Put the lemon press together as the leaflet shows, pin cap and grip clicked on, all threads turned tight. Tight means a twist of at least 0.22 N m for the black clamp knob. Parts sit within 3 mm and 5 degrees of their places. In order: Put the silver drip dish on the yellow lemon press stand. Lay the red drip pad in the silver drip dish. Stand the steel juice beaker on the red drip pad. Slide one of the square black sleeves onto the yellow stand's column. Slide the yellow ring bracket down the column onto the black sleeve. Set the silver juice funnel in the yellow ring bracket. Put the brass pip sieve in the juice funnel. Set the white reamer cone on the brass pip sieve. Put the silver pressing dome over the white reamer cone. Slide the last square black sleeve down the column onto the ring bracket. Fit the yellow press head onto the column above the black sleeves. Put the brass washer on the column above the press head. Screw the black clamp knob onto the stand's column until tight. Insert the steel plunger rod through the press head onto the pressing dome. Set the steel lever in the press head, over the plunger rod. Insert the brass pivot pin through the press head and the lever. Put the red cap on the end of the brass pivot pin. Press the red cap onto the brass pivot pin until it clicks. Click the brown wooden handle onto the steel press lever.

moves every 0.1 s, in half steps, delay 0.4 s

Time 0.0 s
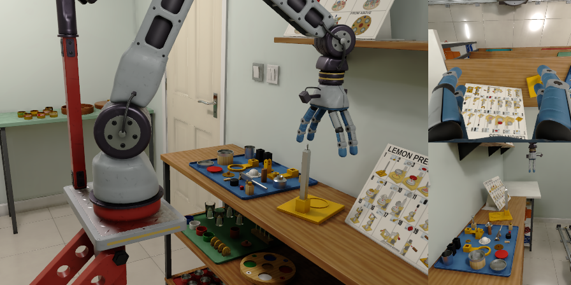C515 R571569504500600500451500587126t518426647i518574647m482574647r482426647e491457493

hold
B500502500
B500509501
B500518502
B500529504
B500538505
B500546506
B501553506
B501559507
B501565508
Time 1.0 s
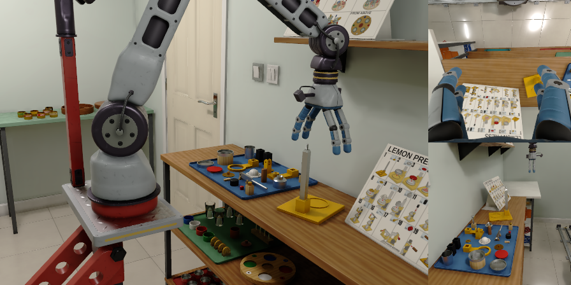C515 R568569510500600500450500587126t518426647i518574647m482574647r482426647e488457498

B501570508
B502574509
B503575509
B503576509
B503575509
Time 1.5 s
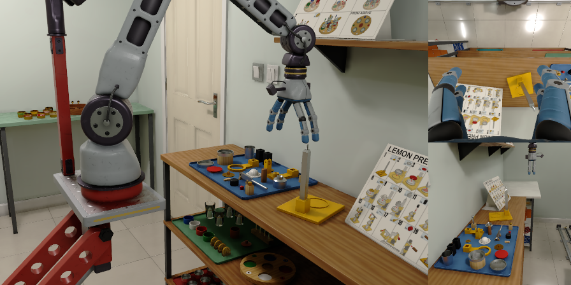C515 R553569538500600500448500586126t518426647i518574647m482574647r482426647e473457524

B504573509
B505570509
B504566508
B504561507
B504554506
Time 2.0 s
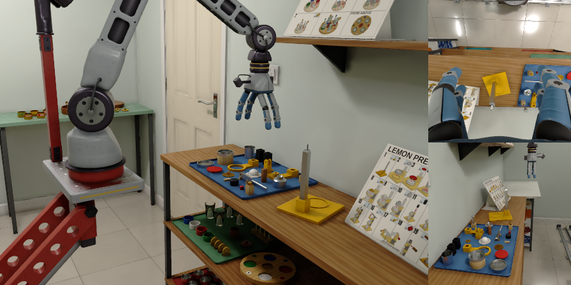C515 R533569575501600500446501584126t518426647i518574647m482574647r482426647e454457559

B504547506
B504539505
B503530504
B502520502
B501510501
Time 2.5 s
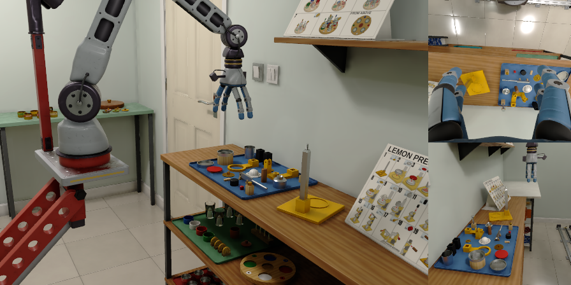C515 R516569608501600500443501582126t518426647i518574647m482574647r482426647e437457589

hold
hold
hold
hold
hold
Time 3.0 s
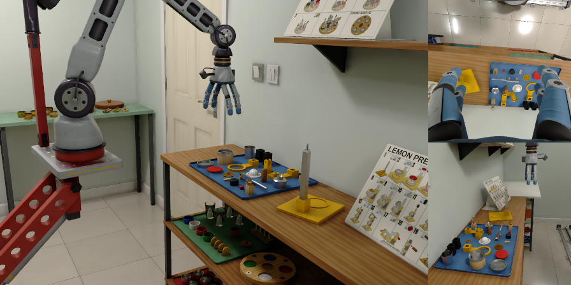C515 R508569622501600500443501582126t518426647i518574647m482574647r482426647e429457602

R501504502
R502512501e503510503
R505522503e506520506
R505534503e507528510
R502542501e507532510
R501554502e510538512
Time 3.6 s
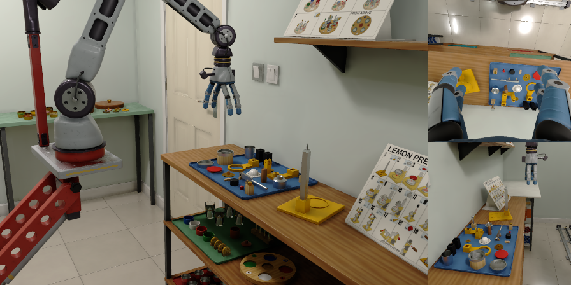C515 R508569622501600500443500582126t518426647i518574647m482574647r482426647e430457602

R501558502e510540512
R500550500e505538511
R499544498e503538510
R500544500e502538508
R498546501e502538508
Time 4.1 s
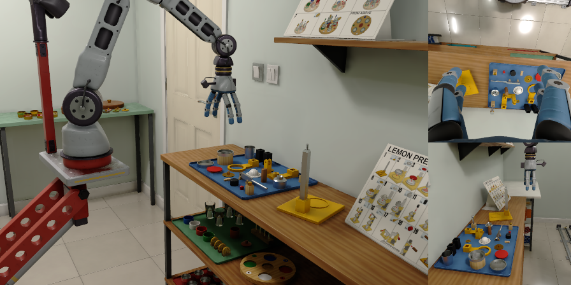C515 R510578622500600500442500582126t518426647i518574647m482574647r482426647e432464605

R500544500e502538508
R499544498e502538508
R499540498e500538506
R498544499e500538506
R498544501e502540506
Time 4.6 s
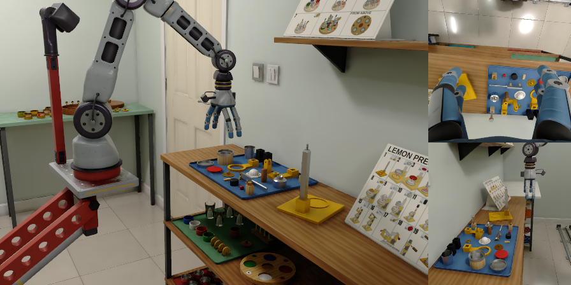C515 R509590623501600500442500582126t518426647i518574647m482574647r482426647e433474607

R500546500e502540506
R499544498e500540506
R499544498e500540506
R498542499e499540504
R498544499e499540504
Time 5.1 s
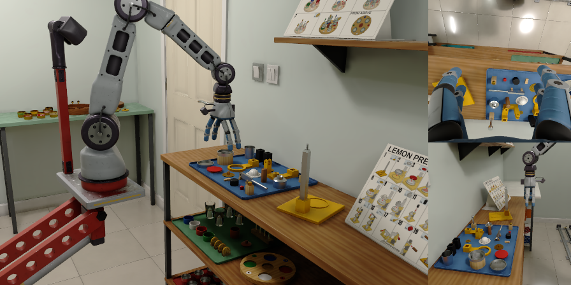C515 R509601622501600500443500582126t518426647i518574647m482574647r482426647e433483609

R498542499e499540504
R499540498e497540505
R498532499e492540502
R498522499e492530502
hold
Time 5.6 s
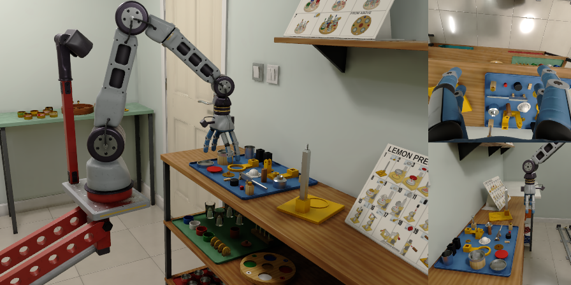C515 R509612622501600500442500582126t518426647i518574647m482574647r482426647e433494610

hold
hold
hold
R500502500
hold
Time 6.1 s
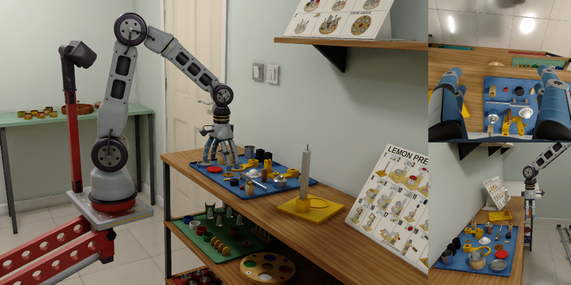C515 R508619622501600500443500582126t518426647i518574647m482574647r482426647e432501611

R498506515500504500500t500503500i500497500m500497500r500503500
R494512542500510500500t500507500i500493500m500493500r500507500
R489520572501516502500t500510500i500491500m500491500r500509500
R484528597501522502500t500510500i500490500m500490500r500510500
R481532615501528502500t500509500i500490500m500490500r500510500
R479534623501530502500t500506500i500490500m500490500r500510500
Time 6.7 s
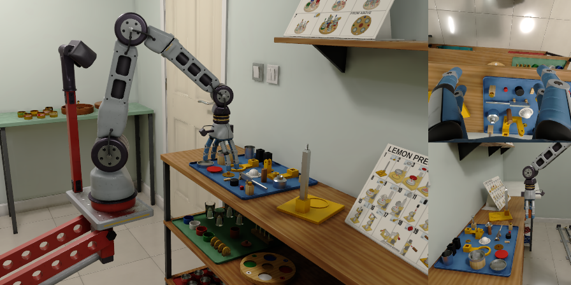C515 R508620623500600500444500583126t518428647i518571647m482571647r482428647e432501611

R480534625501530502500t500505500i500489500m500489500r500511500
R480536625500530500500t500505500i500491500m500491500r500509500
R477536624500532500500t500507500i500496500m500496500r500504500
R478536626502532499500i500501500m500501500r500499500
R478536626502532499500t500502501i500490500m500490500r500510500
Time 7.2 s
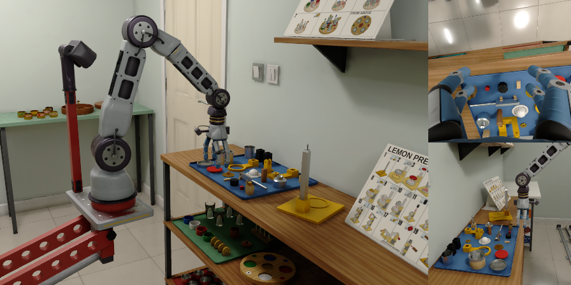C515 R504627650499600499463500593097t518443647i518556647m482556647r482444647e437503619

R478534626502532499500t500497500i500499500m500499500r500501500
R478534626502534499500t500500499i500499499m500499499r500501499
R477536624502534499500t500503499i500499499m500499499r500501499
R478536622502538499500i500501500m500501500r500499500
R481536615502540499500
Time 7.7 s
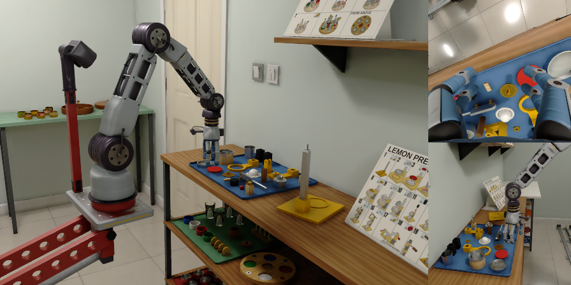C515 R499636681499600499489501599081t518449648i518546647m482546647r482454647e445509635

R485532596502540499500t500501500
R492524569502536499500i500501500m500501500
R498514540502526499500
R499506517502514499500
hold
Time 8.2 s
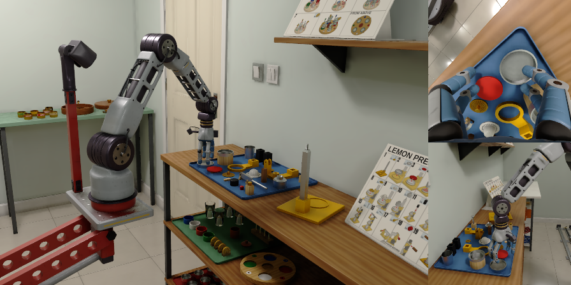C515 R494644711500600499521501598080t518451647i518547647m482547647r482453647e449518654

R500500500500500500500
hold
hold
R502510499
R502520499
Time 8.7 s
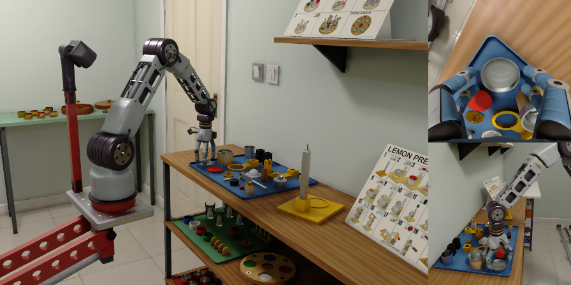C515 R493647718500600500536500593080t518452647i518548647m482548647r482452647e450522661

R502524499
R500518500
hold
hold
hold
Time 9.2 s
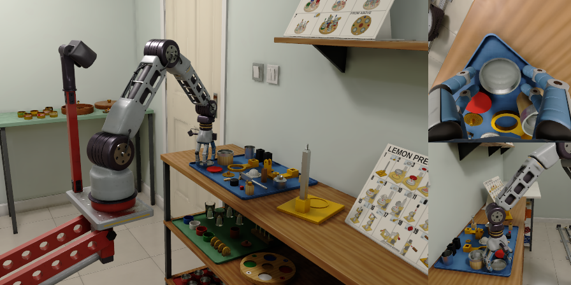C515 R493650718500600500536500593080t518452647i518548647m482548647r482452647e451523662

hold
Rt500504500i500497500m500497500r500503500
Rt500505500i500495500m500495500r500504500
Rr500505500
Rt500503500i500495500m500495500r500505500
Rt500504500i500495500m500495500r500505500
Rt500505500i500499500m500495500r500505500
Rt500502500i500497500m500497500r500503500
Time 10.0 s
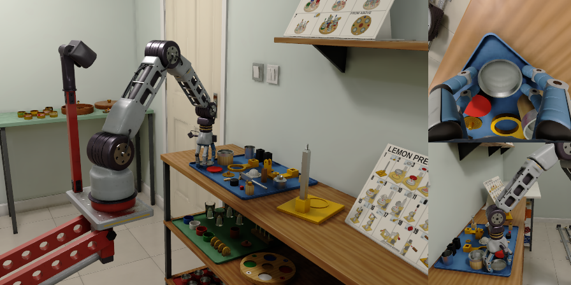C515 R493651718500600500536500593075t518455647i518546647m482546647r482454647e452524663

Rt500506500i500489499m500490499r500510499
Rt500511499i500482498m500483498r500516498
Rt500512498i500481497m500481497r500518497
Rm500483497
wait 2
R500496500
R500488500
R500476500
R501466498500498500500
R504456486502486501500
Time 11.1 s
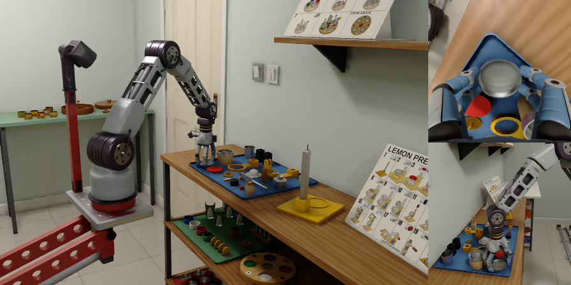C515 R493651718500600500536500593066t519459646i518541647m482540646r482459647e452524663

R514452471502476501500
R534456448501474502500
R558468428501478502500
R578478413502484499500
R587484407502488499500
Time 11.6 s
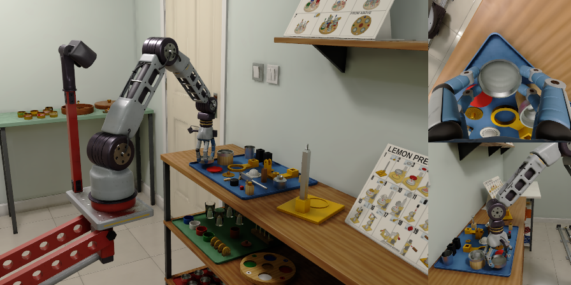C515 R494644717499600501530499595066t519459646i518541647m482540646r482459647e450522660

R592486405499492498500
R595488406499492498500
R595490406501492496500
R593492407501494496500
R593490407501494496500
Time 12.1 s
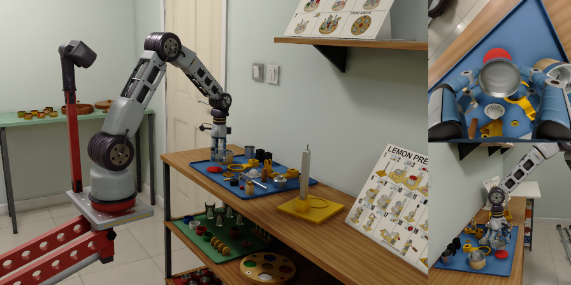C515 R510637697499600502515498599066t519459646i518541647m482540646r482459647e454517648

R595492406501494496500
R594492404501494496500
R592496405501494498500
R592502405499492498500
R592508405498492501500
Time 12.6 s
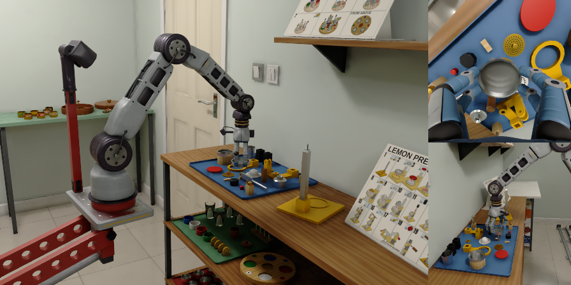C515 R534635673501600503509497600066t519459646i518541647m482540646r482459647e463518637

R592514405496492501500
R592516403496492501500
R590518404496490501500
R590520404496490501500
R590520406498490501500
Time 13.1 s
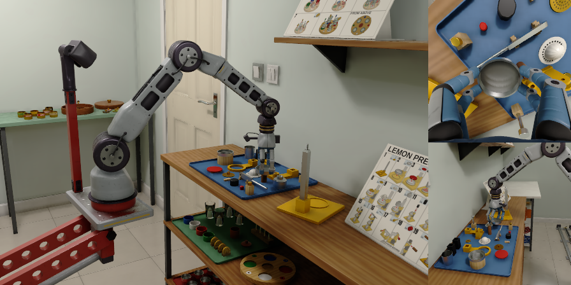C515 R557635649502600503503497600066t519459646i518541647m482540646r482459647e475523627

R590520406498490501500
R587518407498492499500
R582518412498492499500
R566516428
R548514446498498499500
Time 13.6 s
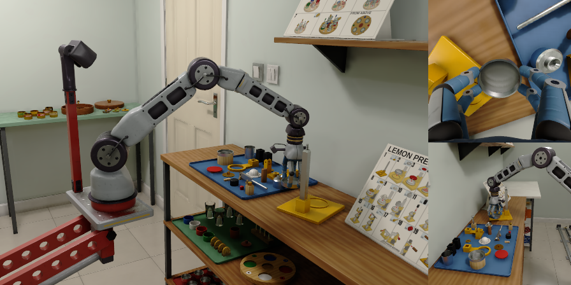C515 R579640625500600501494499600066t519459646i518541647m482540646r482459647e492537617

R524506470
R511502488
hold
hold
hold
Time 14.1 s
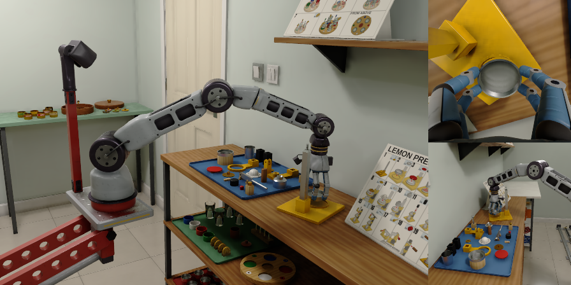C515 R596643606500600500490500599066t519459646i518541647m482540646r482459647e504555608

R501502502
R501508502
R501518502
R500524500
R500524500
R500516500
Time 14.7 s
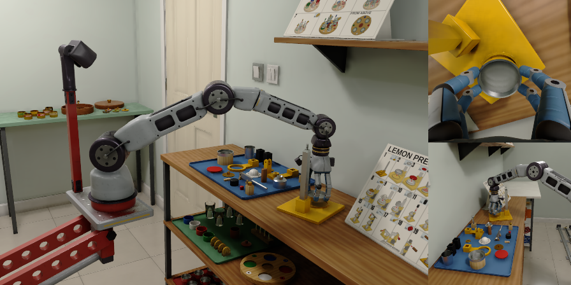C515 R596644606500600499490501599066t519459646i518541647m482540646r482459647e505556607

R500508500
hold
hold
hold
R500500500t500506499i500491499m500492499r500509499
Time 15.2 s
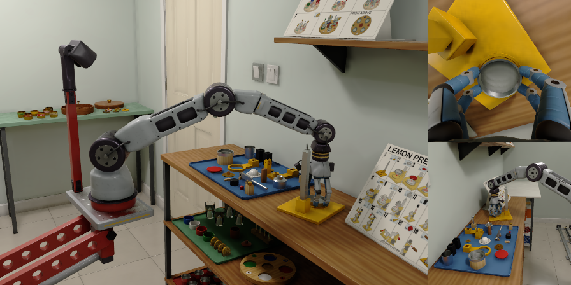C515 R596649606500600499490501599066t519459646i518541647m482540646r482459647e506558607

Rt501500500i500499500m500499500r500501500
Rt500499500i500501500m500501500r500499500
hold
Rt499499500i500501500m500501500r500499500
Rt500499500
R500496500t500495500i500505500m500505500r500495500
R500490500t500495500i500505500m500506500r500495500
R500482500
R500480500t500499500m500502500r500499500
R500484500
hold
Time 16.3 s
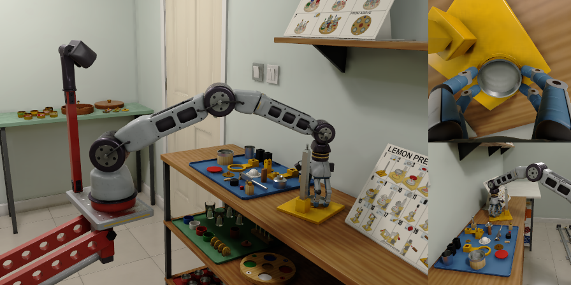C515 R596648606500600499490501599075t519454646i518545647m482545647r482454647e506558607

hold
hold
R484490522499496498500t500499500i500501500m500501500r500499500
R464482547499494496500
R439474573500496494500
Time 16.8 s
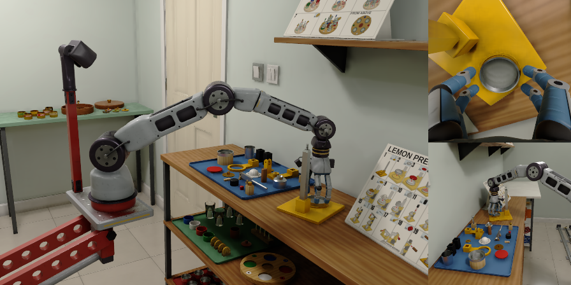C515 R596645606500600499490501599080t519452646i518548647m482548647r482452647e505557607

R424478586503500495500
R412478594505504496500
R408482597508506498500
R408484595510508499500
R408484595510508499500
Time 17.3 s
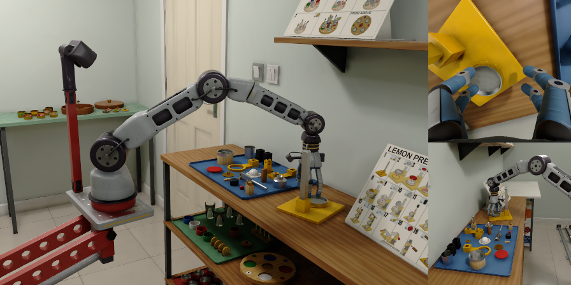C515 R588642616503600499487501599081t519451646i518548647m482549647r482452647e500548611

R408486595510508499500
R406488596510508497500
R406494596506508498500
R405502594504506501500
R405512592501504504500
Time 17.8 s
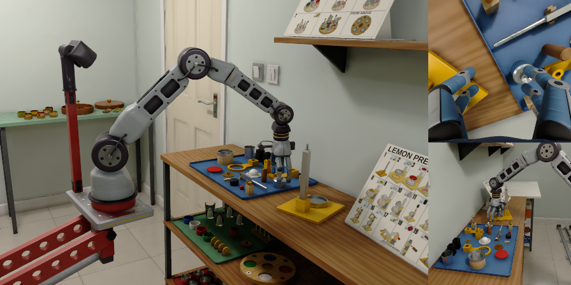C515 R566638641506600506493495600081t519451646i518549647m482549647r482451647e483529621

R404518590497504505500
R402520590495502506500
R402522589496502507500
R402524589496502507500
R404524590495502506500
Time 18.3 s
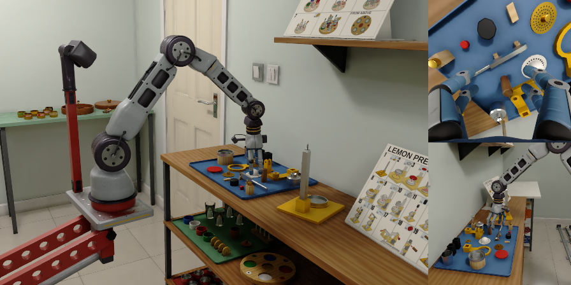C515 R542638664507599509499491600081t519451646i518549647m482549647r482451647e468519630

R407524585495500504500
R411526579495500504500
R426522564495502504500
R446518548495502504500
R470510526
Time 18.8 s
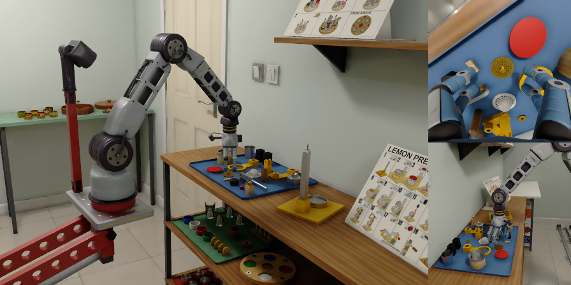C515 R518643687503600504501496600081t519451646i518549647m482549647r482451647e460518642

hold
R500500500
hold
hold
hold
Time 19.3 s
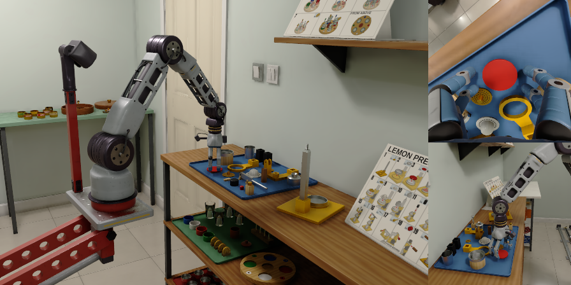C515 R504648699501600500502500600081t519451646i518549647m482549647r482451647e455519652

R500510500t500502500i500498500m500498500r500502500
R500518500t500506500i500495500m500495500r500505500
R500524500t500505500m500495500
R500518500i500495500m500495500r500505500
R500512500t500503500i500495500m500495500r500505500
Rt500504500i500495500m500495500r500505500
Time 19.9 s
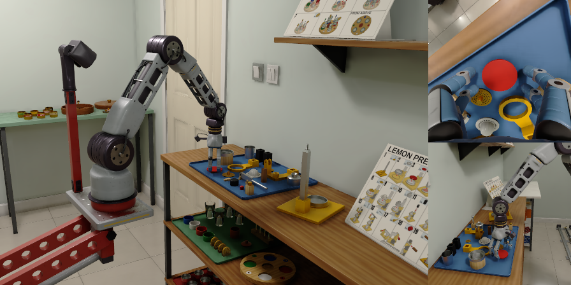C515 R504649699501600500502499600080t519452646i518548647m482548646r482452647e455520652

Rt500505500i500495500m500495500r500505500
Rt500505500i500495500m500495500r500505500
Rt500505500i500495500m500495500r500505500
Rt500505500i500495500m500499500r500501500
Rt500502500m500496500r500504500
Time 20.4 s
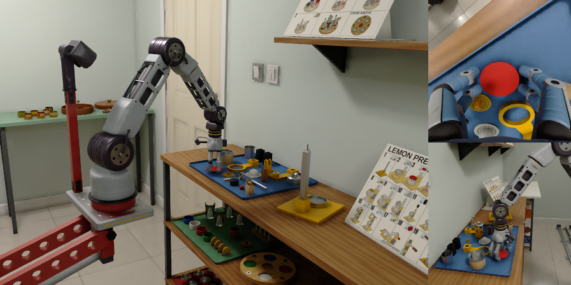C515 R504652699500600500502500600065t519459646i518540647m482540646r482460647e457521653

Rt500505500i500490499m500490499r500510499
Rt500507499i500489498m500488498r500512498
R500498500r500511498
R500492500m500490498
R500484500m500491499
R500472500
R508464493
R523458478500498500500
